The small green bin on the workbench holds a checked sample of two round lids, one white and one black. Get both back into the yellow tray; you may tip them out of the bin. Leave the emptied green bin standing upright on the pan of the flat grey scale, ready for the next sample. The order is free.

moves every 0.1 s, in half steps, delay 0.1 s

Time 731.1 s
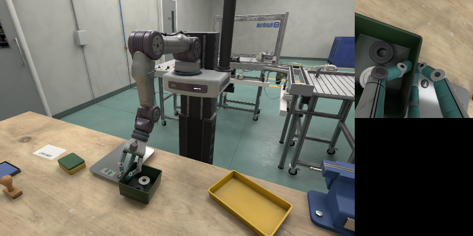C526 R455612371468573440412500547000t500490621i501501621m495503619e475515410

R570434470500476504500
R589442463501462512500
R598452460501452522500
R600462460501446528500
R600466458498446530500
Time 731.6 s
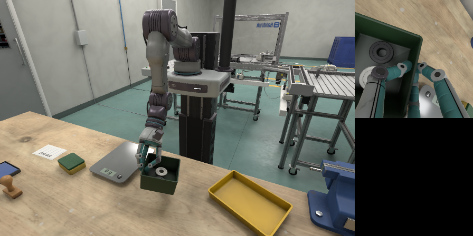C526 R474598362478571433403488519000t500490621i501501621m495503619e487501408

R600472458498446530500
R600472460496446532500
R599472462496446534500
R597472461494446535500
R595472461492448535500
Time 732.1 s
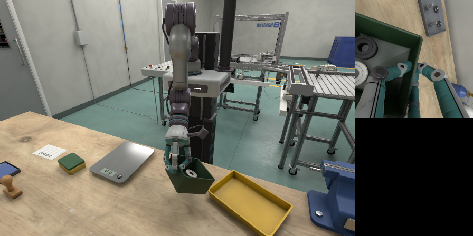C526 R499590351493565425412461474000t500490621i501501621m495503619e502498406

R593472463490450535500
R593472463489450537500
R591474465487452539500
R587476466485452538500
R583480468485454538500
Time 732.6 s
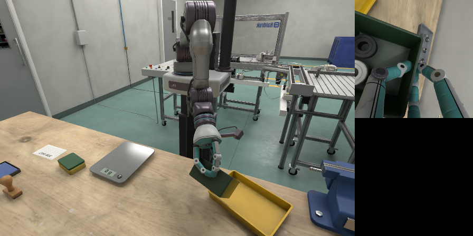C526 R522584341507558419448433447000t500490621i501501621m495503619e515497407

R574484471483458540500
R563488477483462538500
R542492487486472529500
R521494494492482519500
R506496501495492509500
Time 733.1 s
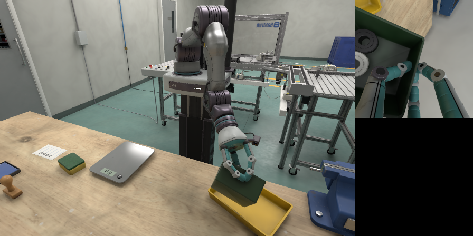C526 R538581334516552416489416447000t500490621i501501621m495503619e523500406

hold
hold
hold
R496498502
hold
R494498501
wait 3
R502498502497496506500
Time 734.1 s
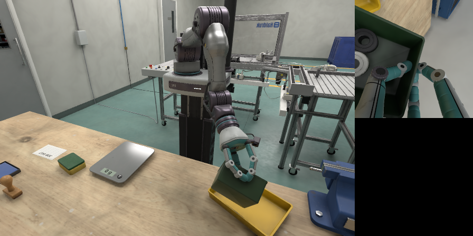C526 R538581334517551415492415448000t500490621i501501621m495503619e524500406

R510498503495490511500
R524502505487482521500
R535506506482476528500
R541512511478470536500
R542516515475470537500
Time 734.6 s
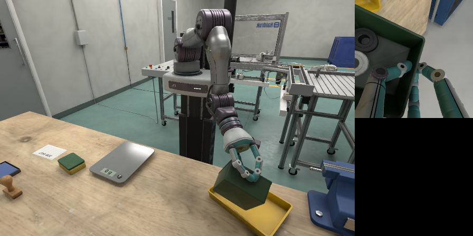C526 R543582334520547414510412454000t500490621i501500620m495503619e526503406

R542520519475470537500
R540522523475472537500
R535522524476476535500
R529520524478478532500
R525516523480480530500
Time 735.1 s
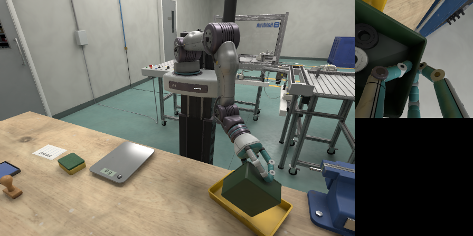C526 R554587338528536411547414480000t500490621i501500620m494503619e532512405

R524514521480482528500
R522516521483484526500
R520516521483486524500
R518514520483486524500
R516514520485486524500
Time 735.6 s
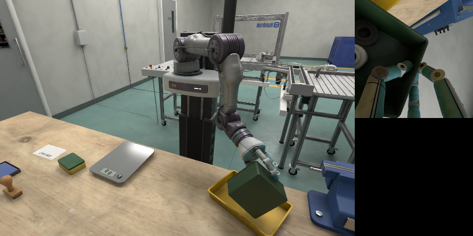C526 R561591343534529411568427502000t500490621i501500620m494503619e536519406

R516514520485486524500
R516514520485486526500
R514512518485486526500
R514510518485488526500
R512506518487488525500
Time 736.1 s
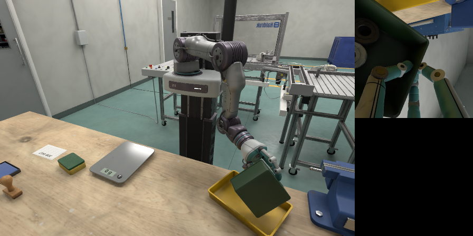C526 R566595348539526411581445520000t500490621i501500620m494503619e540524407

R510502515487490525500
R506500513490492519500
R503500508495494511500
R501500506497498506500
hold
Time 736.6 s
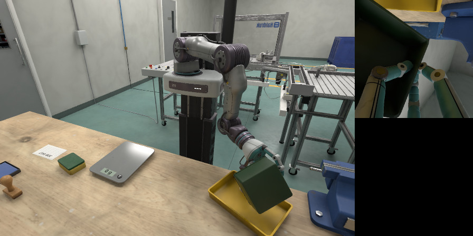C526 R569596351541524412588463531000t500490621i501500620m494503619e542526408

hold
R496498500500500500500
R496496500
R494488497505502493500
R492480497512506483500
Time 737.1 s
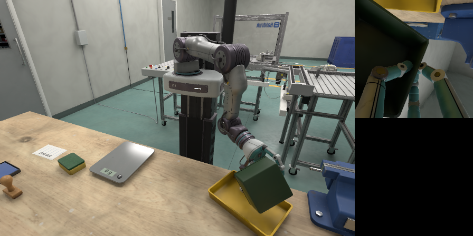C526 R569596351542524412588464532000t500490621i501500620m494503619e542525408

R478464501522514470500
R461452507529520459500
R442450513534528452500
R429458518537532448500
R421466523535536448500
